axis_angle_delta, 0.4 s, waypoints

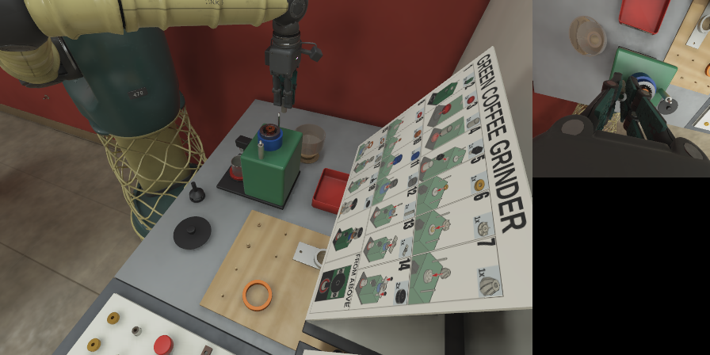R 599 311 1067, 0 0 -100, 55 -83 0, 9. Camera 1130 -86 1491, -56 35 -75, 55 84 -2

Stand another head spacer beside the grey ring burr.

position: -0.6 -0.1 -0.2; rotation: -0.98 0.19 -0.07 0.4; gripper: 0.0
